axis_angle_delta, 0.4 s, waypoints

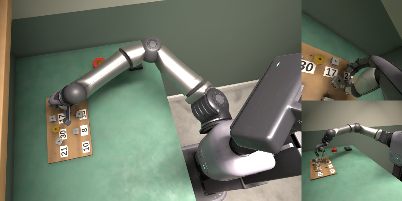R 588 -314 80, 0 0 -100, 84 -54 0, 27, tips 13 20 104, 20 59 105, 5 60 104, -9 34 55. Base. Camera 367 80 902, -13 -39 -91, -97 23 5

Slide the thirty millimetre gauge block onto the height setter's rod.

position: 0.0 0.0 -0.6; rotation: 0.03 -0.04 -1.00 0.5; gripper: 3.3; thumb: 0.0 -0.3 0.1; index: 0.0 0.4 0.0; middle: 0.0 0.1 0.1; ring: 0.0 0.0 0.1
base: 0.0 0.0 0.0
